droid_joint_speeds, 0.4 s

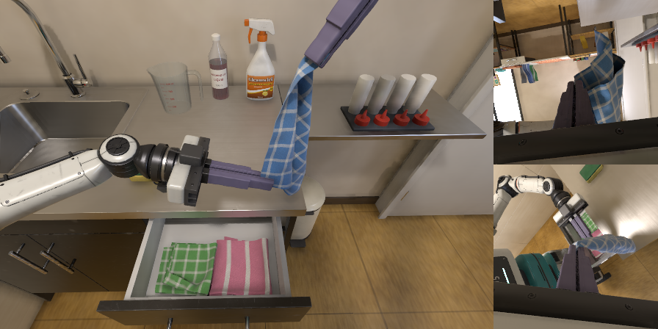R joints 102 30 -61 69 123 -108 -163, 462 -94 1258, -21 55 -81, 58 -59 -56, 2. L joints 56 45 -70 103 138 -40 -75, 425 -36 1042, -5 -98 -20, 100 -5 0, 2. Torso joints 401. Base. Head 0 46. Camera 151 0 1371, 70 0 -72, 0 -100 0

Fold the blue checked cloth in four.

[0.00, -0.02, -0.01, -0.08, 0.02, -0.02, 0.06, 1.00, 0.13, 0.05, -0.09, 0.04, -0.03, 0.04, 0.09, 1.00, -0.002, 0.000, 0.000, 0.000, 0.00, 0.00]
